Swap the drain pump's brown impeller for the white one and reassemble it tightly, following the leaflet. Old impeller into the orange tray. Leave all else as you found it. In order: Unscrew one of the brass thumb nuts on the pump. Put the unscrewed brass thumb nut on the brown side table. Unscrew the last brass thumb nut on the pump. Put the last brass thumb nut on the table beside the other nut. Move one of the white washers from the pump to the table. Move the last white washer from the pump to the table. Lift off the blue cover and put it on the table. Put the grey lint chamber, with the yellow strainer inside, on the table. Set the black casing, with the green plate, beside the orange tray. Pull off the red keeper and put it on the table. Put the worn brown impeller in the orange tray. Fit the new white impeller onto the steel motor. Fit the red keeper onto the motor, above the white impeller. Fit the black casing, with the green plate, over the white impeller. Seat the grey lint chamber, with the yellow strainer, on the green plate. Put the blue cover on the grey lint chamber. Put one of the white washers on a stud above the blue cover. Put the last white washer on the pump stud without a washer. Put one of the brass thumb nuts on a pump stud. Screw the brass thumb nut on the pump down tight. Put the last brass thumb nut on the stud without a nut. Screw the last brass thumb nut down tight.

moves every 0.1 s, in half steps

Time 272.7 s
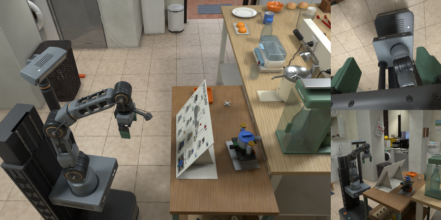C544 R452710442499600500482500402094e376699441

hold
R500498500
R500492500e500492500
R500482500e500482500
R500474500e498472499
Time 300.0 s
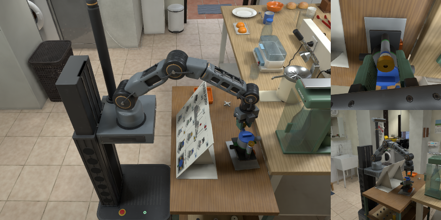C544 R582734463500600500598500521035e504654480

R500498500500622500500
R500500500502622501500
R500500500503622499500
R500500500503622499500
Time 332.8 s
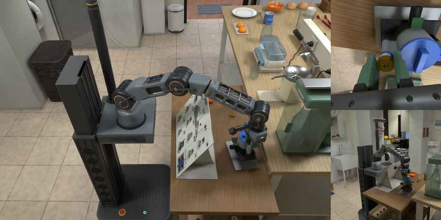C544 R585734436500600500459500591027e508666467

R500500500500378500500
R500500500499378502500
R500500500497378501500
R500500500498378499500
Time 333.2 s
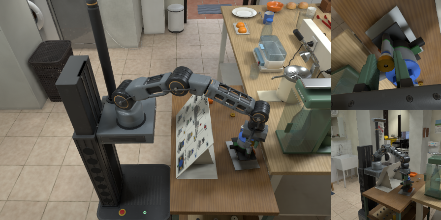C544 R585734436500600500403500525027e508666466

R500500500500376500500
R500500500498376499500
R500500500498378499500
R500500500497378501500
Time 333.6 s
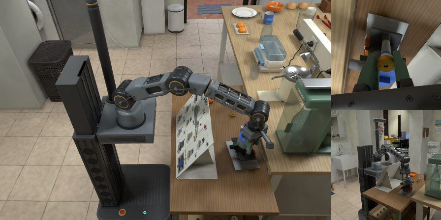C544 R585734436500600500420500440027e508666467

R500500500499378502500
R500500500499378502500
R500500500497378501500
R500500500497378501500
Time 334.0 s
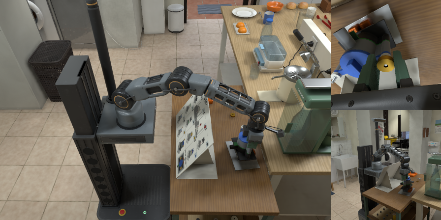C544 R585734436500600501497501400027e508666466

R500500500497378501500
R500500500497378501500
R500500500497378501500
R500500500498378499500
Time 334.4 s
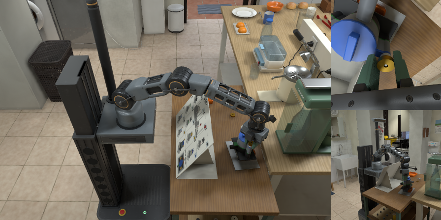C544 R585734435500600501576501435027e508666466

R502500501498378499500
R502500501498378499500
R500500500498378499500
R500500500498378499500
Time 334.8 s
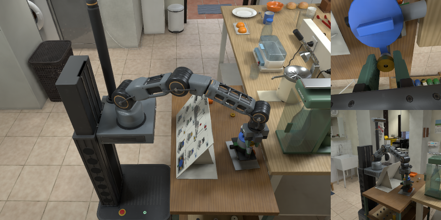C544 R585734435499600500598500518026e508666466

R500500500498386499510
R500500500498426499508
hold
hold
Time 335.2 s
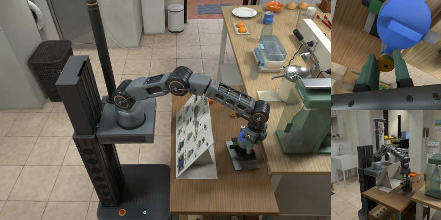C544 R585734435500600500575500567029e508666467

R500500500500500500500
hold
hold
hold
R500500500501550498500
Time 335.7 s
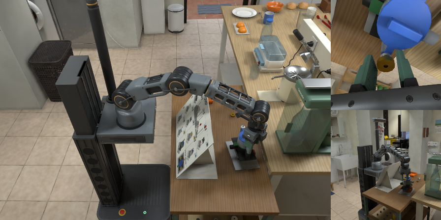C544 R585734435500600500574500567034e508666467

R500500500501600498500
R500498500500620500500
R502498501502622501500
R502500501503622499500
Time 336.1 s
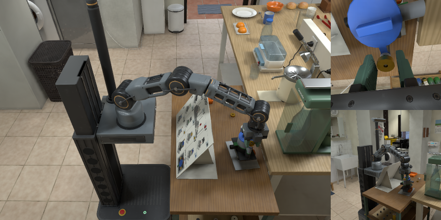C544 R585734436500600500600500493034e508666467

R500502500501622498500
R498500499500622500500
R500500500502622501500
R500500500503622499500
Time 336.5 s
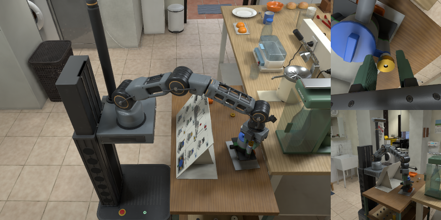C544 R585734436500600500558500418034e508666466

R500500500501622498500
R500498500500622500500
R500500500502622501500
R500502500503622499500
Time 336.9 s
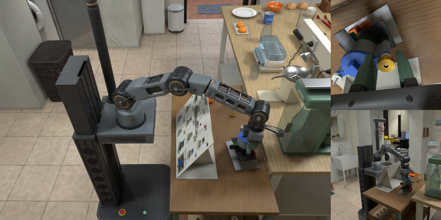C544 R585734436500600500473500404034e508666466

R500500500501624498500
R500498500500622500500
R500500500502620501500
R500502500503622499500
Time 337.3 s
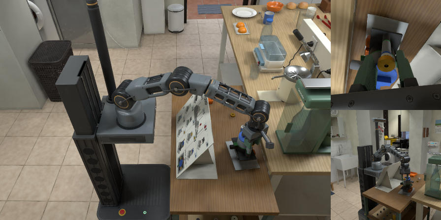C544 R585734436500600500408500461034e508666466

R500500500501622498500
R500498500500622500500
R500500500500622500500
R500502500501624498500
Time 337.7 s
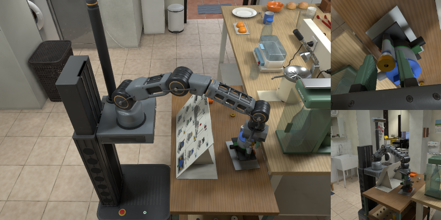C544 R585734435500600500412500547034e508666467

R500500500501622498500
R500498500503622499500
R500500500502614501484
R500500500500572500500
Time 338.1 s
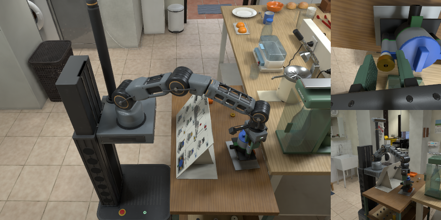C544 R585734435500600500480500598034e508666466

R500500500500528500500
hold
hold
hold
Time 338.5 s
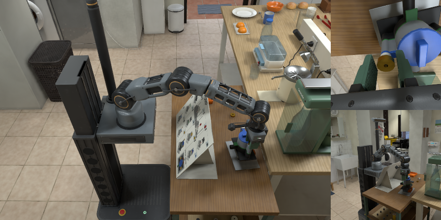C544 R585734435500600500492500600034e508666466

hold
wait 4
R500500500500500500490
hold
hold
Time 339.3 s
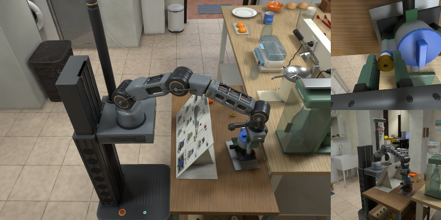C544 R585734436500600500492500600026e508666466

R500500500500450500500
R500500500498400499500
R500500500498380499500
R500500500497380501500
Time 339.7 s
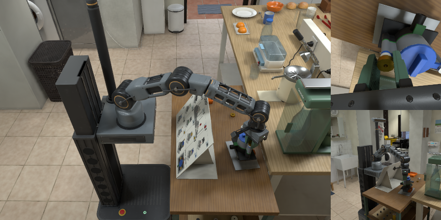C544 R585734436500600501440500580025e508666466

R500500500497378501500
R500500500497376501500
R500500500498376499500
R500500500498378499500
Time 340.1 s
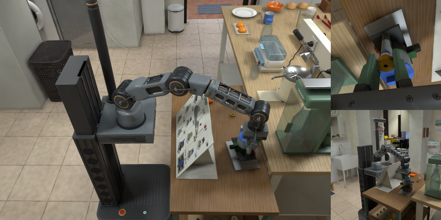C544 R585734436500600500400500503025e508666466

R500500500498378499500
R500500500498378499500
R500500500498378499500
R500500500498378499500
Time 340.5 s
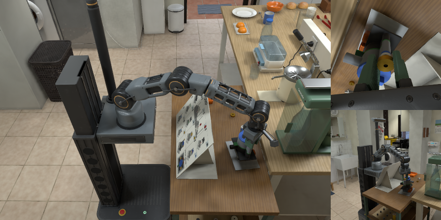C544 R585734436500600500435500424025e508666466

R500500500498378499500
R500500500497378501500
R500500500497378501500
R501500498497376501500
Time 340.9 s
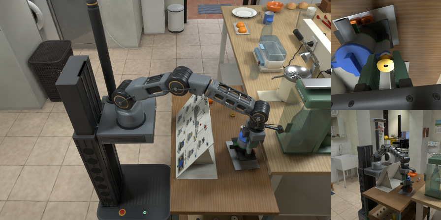C544 R585734435500600501518501402025e508666466

R501500498497378501500
R500500500497378501500
R500500500498376499500
R500500500498378499500
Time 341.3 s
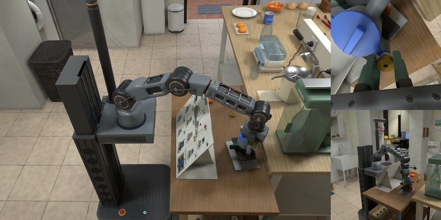C544 R585734435500600501588501453025e508666466

R500500500498378499500
R500500500498378499500
R500500500498378499500
R500500500498386499510
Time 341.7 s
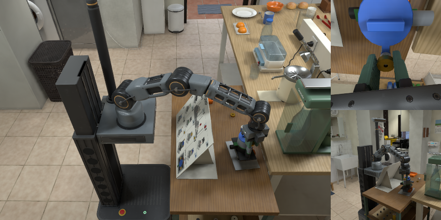C544 R585734435499600501592500539025e508666466

R500500500498426499500
R500500500498472499500
hold
hold
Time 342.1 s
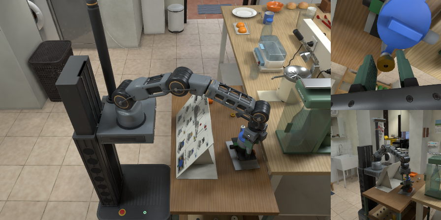C544 R585734435500600500574500567035e508666466

hold
hold
hold
R500500500501550498500
R500500500501598498500
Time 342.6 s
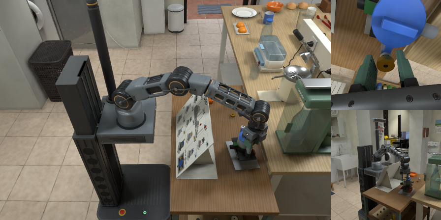C544 R585734435500600500588500547035e508666466

R500500500500620500500
R500500500502622501500
R500500500503624499500
R500500500501622498500
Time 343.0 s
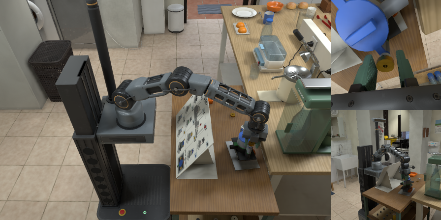C544 R585734435500600500592500461035e508666466

R500498500500622500500
R499500502502622501500
R500500500503622499500
R500500500501622498500
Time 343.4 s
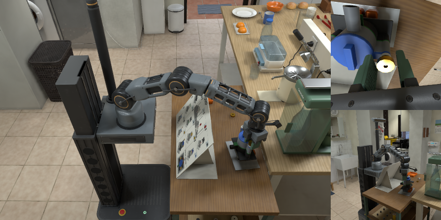C544 R585734435500600500527500404035e508666466

R500498500500622500500
R500500500502622501500
R500500500503622499500
R500500500501622498500
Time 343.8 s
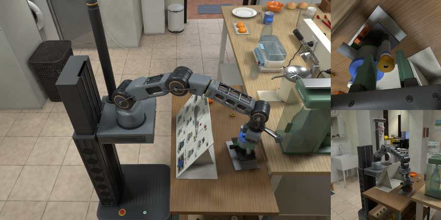C544 R585734435500600500442500418035e508666466

R500500500500622500500
R500500500502622501500
R500500500503622499500
R500500500501622498500
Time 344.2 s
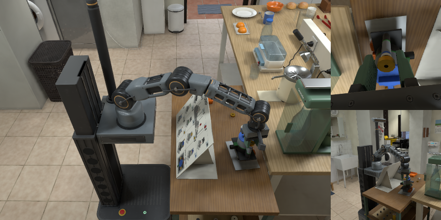C544 R585734435500600500402500483035e508666466

R500500500500622500500
R500500500500622500500
R500500500501622498500
R500500500501622498500
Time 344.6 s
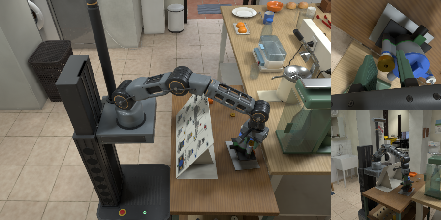C544 R585734435500600500432500574035e508666467

R500500500503622499500
R500500500502614501484
R500500500500574500500
hold
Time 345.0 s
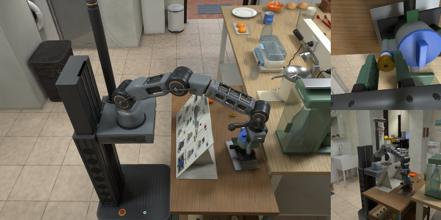C544 R585734436500600500492500600027e508666466

hold
hold
hold
R500500500500500500500
R500500500500500500490
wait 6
R500500500500450500500
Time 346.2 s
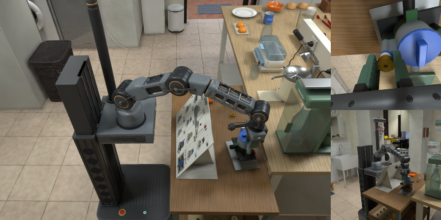C544 R585734435500600500489500599026e508666467

R500500500500400500500
R500500500500380500500
R500500500497380501500
R500500500497378501500
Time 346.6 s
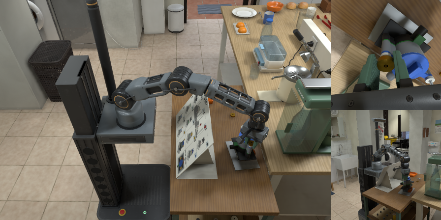C544 R585734436500600500417500556026e508666467

R500500500498376499500
R500500500500378500500
R500500500499378502500
R500500500499378502500
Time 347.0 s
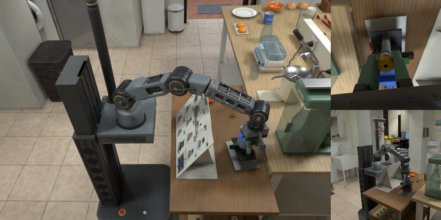C544 R585734436500600500405500470026e508666467

R500500500497376501500
R500500500498378499500
R500500500499378502500
R500500500499378502500
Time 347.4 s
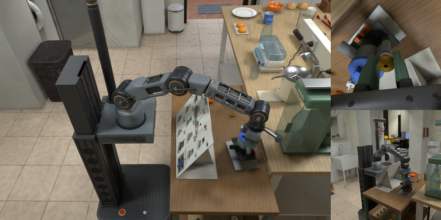C544 R585734436500600500463500407026e508666467

R500500500497376501500
R500500500498378499500
R500500500497378501500
R500500500497378501500
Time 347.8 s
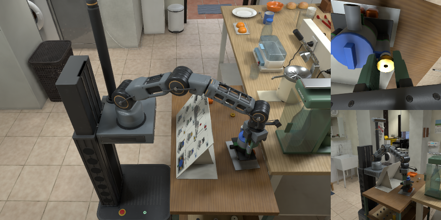C544 R585734435500600500550500413026e508665467

R500500500499378502500
R500500500500378500500
R500500500500378500500
R500500500498378499500
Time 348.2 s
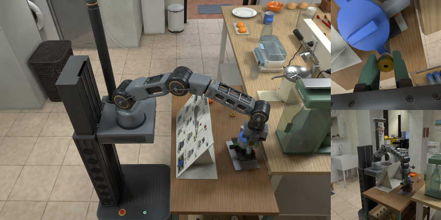C544 R585734435500600500599500485025e508666466

R500500500498376499500
R500500500497378501500
R500500500498386499510
R500500500500428500500
